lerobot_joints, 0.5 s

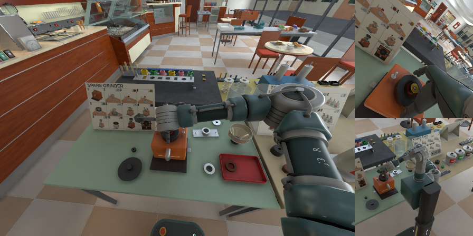R joints 95 18 -101 115 53 -85 101, 481 78 173, 0 0 -100, 100 1 0, 96, tips 16 -12 123, 24 104 125, 7 106 125, -10 40 66, -22 39 60. Torso joints 685. Base. Head 6 46. Camera 134 6 628, 69 7 -72, 10 -99 0
{"j1.pos": 94.6, "j2.pos": 18.1, "j3.pos": -101.2, "j4.pos": 114.8, "j5.pos": 53.0, "j6.pos": -84.8, "j7.pos": 101.2, "grip.pos": 100, "thumb_x.pos": 15.6, "thumb_y.pos": -12.5, "thumb_z.pos": 122.8, "index_x.pos": 23.6, "index_y.pos": 104.4, "index_z.pos": 124.8, "middle_x.pos": 6.5, "middle_y.pos": 106.3, "middle_z.pos": 125.1, "ring_x.pos": -9.9, "ring_y.pos": 39.9, "ring_z.pos": 65.8, "little_x.pos": -21.5, "little_y.pos": 38.9, "little_z.pos": 59.8, "t1.pos": 685.3, "forward.pos": 0.0, "left.pos": 0.0, "turn_left.pos": 0.0, "pan.pos": 5.7, "tilt.pos": 45.9}

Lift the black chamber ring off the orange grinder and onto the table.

{"j1.pos": 93.4, "j2.pos": 17.8, "j3.pos": -102.1, "j4.pos": 114.4, "j5.pos": 51.3, "j6.pos": -84.4, "j7.pos": 101.7, "grip.pos": 100, "thumb_x.pos": 15.6, "thumb_y.pos": -12.1, "thumb_z.pos": 123.0, "index_x.pos": 23.7, "index_y.pos": 106.0, "index_z.pos": 124.9, "middle_x.pos": 6.6, "middle_y.pos": 106.0, "middle_z.pos": 125.1, "ring_x.pos": -9.9, "ring_y.pos": 40.7, "ring_z.pos": 65.3, "little_x.pos": -21.0, "little_y.pos": 39.0, "little_z.pos": 58.9, "t1.pos": 685.4, "forward.pos": 0.0, "left.pos": 0.0, "turn_left.pos": 0.0, "pan.pos": 5.7, "tilt.pos": 45.9}
